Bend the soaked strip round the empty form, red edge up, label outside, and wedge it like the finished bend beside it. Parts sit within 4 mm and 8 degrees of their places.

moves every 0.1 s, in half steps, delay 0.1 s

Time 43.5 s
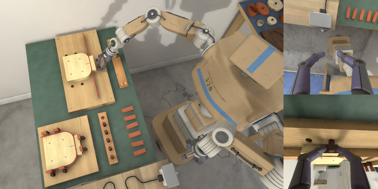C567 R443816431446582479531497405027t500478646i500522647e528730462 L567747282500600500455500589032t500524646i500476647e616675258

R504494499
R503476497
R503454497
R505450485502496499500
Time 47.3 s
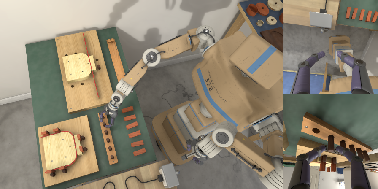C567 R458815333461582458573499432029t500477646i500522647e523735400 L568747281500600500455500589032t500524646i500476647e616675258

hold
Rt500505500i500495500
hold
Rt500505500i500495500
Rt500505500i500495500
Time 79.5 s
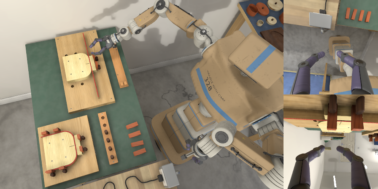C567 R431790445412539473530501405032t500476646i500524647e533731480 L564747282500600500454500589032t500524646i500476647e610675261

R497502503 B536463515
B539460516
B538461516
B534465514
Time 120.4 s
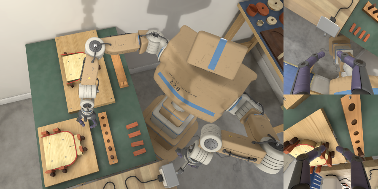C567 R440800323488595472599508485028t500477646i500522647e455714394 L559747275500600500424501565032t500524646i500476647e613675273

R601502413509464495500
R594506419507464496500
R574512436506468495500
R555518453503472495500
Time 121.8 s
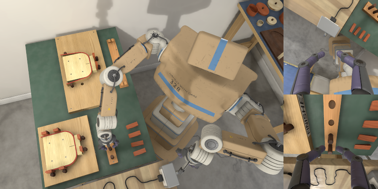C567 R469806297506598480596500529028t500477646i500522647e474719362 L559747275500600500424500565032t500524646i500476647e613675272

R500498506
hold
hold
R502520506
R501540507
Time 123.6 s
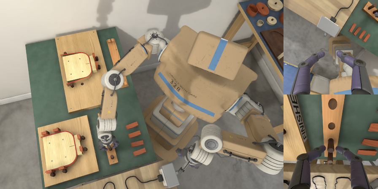C567 R469815297506598480596500529024t500480646i500520647e475725361 L559747275500600500424500565032t500524646i500476647e613675272

Rt500505500i500495500
Rt500505500i500495500
Rt500501499i500498499
Rt500507497i500488495
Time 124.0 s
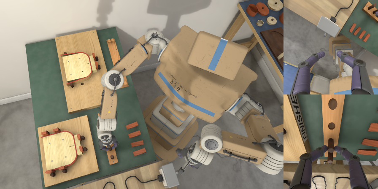C567 R469815297506598480596500529016t500484647i500517647e475725362 L559747275500600500424500565032t500524646i500476647e613675272

Rt500514493i500478489
Rt500519491i500472486
hold
R503484503
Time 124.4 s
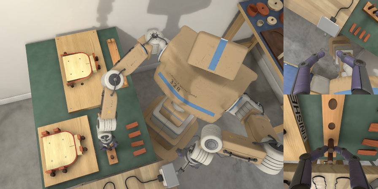C567 R469815297506598480596500529013t500485645i500514646e475725361 L559747275500600500424500565032t500524646i500476647e613675272

R503462503
R501450510
R496450517498498501500e487464516
R486456539e469462535
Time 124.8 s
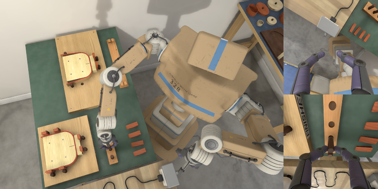C567 R468807298505598480596501529013t500485645i500514646e473718364 L559747275500600500424500565032t500524646i500476647e613675272

R474462565500500503500
R461466589500500503500
R451468606498500504500
R449474615498500504500
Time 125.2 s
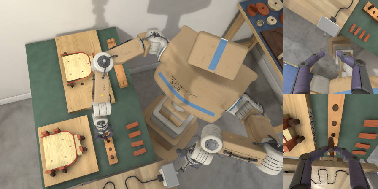C567 R460799315503598478596504529013t500485645i500514646e461711382 L559747275500600500424500565032t500524646i500476647e613675272

R449478618500498503500
R447480617501498504500e471486607
R446482615501500504500e481488606
R449484613500500503500e489496604
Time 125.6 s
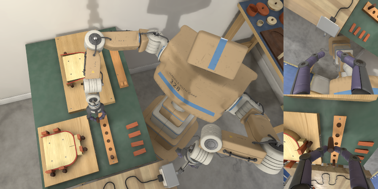C567 R449796338500597477595507530013t500485645i500514646e454709402 L559747275500600500424500565032t500524646i500476647e613675272

R449484613500500503500e498500605
R449486613500500506500
R450488614500500506500
R449488615501500504500
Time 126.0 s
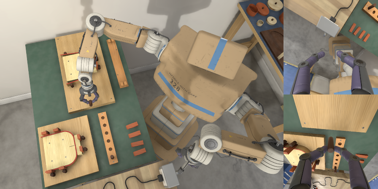C567 R438793363497597476595511529013t500485645i500514646e453709426 L559747275500600500424500565032t500524646i500476647e613675272

R449490613501500504500
R451494611500500506500
R452498607500500506500
R458504592500500506500
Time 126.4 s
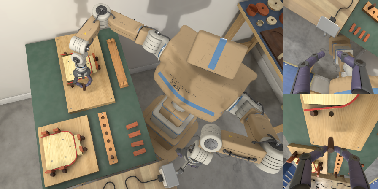C567 R426792387494597475595514530013t500485645i500514646e459715447 L559747275500600500424500565032t500524646i500476647e613675272

R466512571
R478520548501500504500
R490528525
R498536510
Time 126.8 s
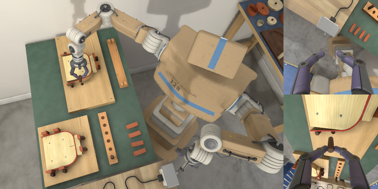C567 R419796401492596474594516530013t500485645i500514646e463721455 L559747275500600500424500565032t500524646i500476647e613675272

R501540504
R504536502
R503528500500500503500
R503516500
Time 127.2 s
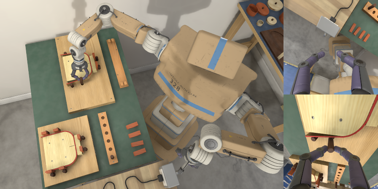C567 R419805401491596475594517530013t500485645i500514646e463722455 L559747275500600500424500565032t500524646i500476647e613675272

R503504500
hold
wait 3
R504496499
R505494496
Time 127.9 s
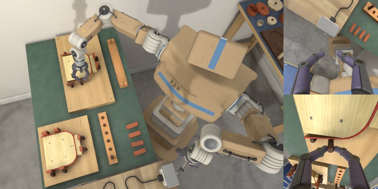C567 R419807401490596474594517530013t500485645i500514646e463723455 L559747275500600500424500565032t500524646i500476647e613675272

hold
hold
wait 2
R506498500
R507500502
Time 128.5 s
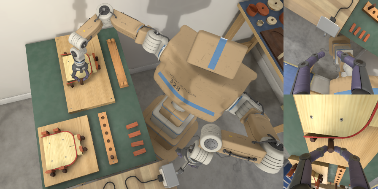C567 R419807401490596474594517530013t500485645i500514646e463723455 L559747275500600500424500565032t500524646i500476647e613675272

R507500502
R507500502
R507500502
R507500502
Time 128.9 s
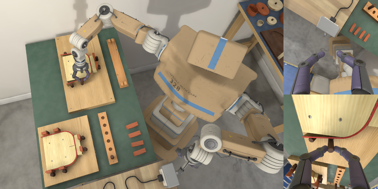C567 R420808401490596474594517530013t500485645i500514646e463723456 L559747275500600500424500565032t500524646i500476647e613675272

R507502502
R503502500500500497500
R497500500504500489500
R493500498505500485500
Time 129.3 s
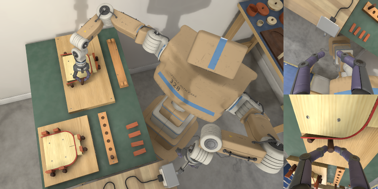C567 R420809401492596475594515530013t500485645i500514646e462722453 L559747275500600500424500565032t500524646i500476647e613675272

R492500497507500483500e474490448
R492500497506500482500e470496444
R493502498504500483500
R493502498504500486500
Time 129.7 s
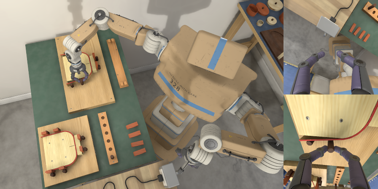C567 R418810400505598479595502530013t500485645i500514646e456721443 L559747275500600500424500565032t500524646i500476647e613675272

R497504497503500492500
R502506499
R504506502
R504506502
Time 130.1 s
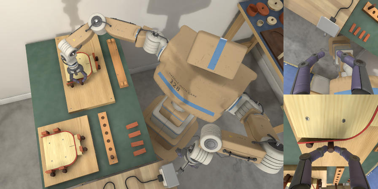C567 R417812400510598481595496530013t500485645i500514646e455721438 L559747275500600500424500565032t500524646i500476647e613675272

R503508500
R503508500
R504508499
R504508499
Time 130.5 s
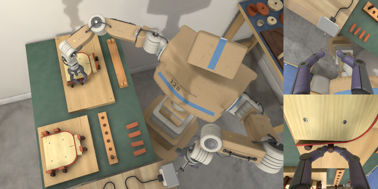C567 R417814400510598481595496530013t500485645i500514646e455722438 L559747275500600500424500565032t500524646i500476647e613675272

R503504500
hold
hold
Rt500513495i500481492
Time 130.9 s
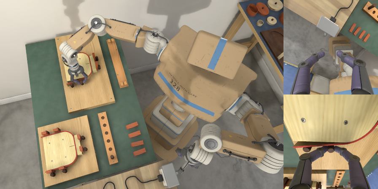C567 R417815400510598480595496530013t500485645i500514646e455722437 L559747275500600500424500565032t500524646i500476647e613675272

Rt500504499i500494498
Rt500499500i500501500
Rt500497500i500503500
Rt500495500i500504500
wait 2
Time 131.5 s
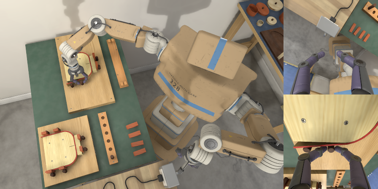C567 R417815400510598481595496530021t500481646i500519646e455722437 L559747275500600500424500565032t500524646i500476647e613675272

Rt500498500i500502500
R503490500i500502500
R504470499
R507454496t500499500
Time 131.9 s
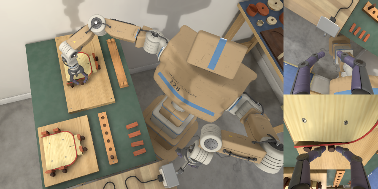C567 R417813400510598480595496530026t500478646i500521646e455722438 L559747275500600500424500565032t500524646i500476647e613675272

R514452483
R521460463497502500500
R535468433
R547472407497500500500
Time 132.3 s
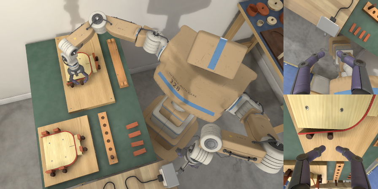C567 R421805392509597479596497529027t500478646i500521646e455719438 L559747275500600500424500565032t500524646i500476647e613675272

R557476388497500500500
R560482382494500500500
R561486378e487488432
R561488381496500498500
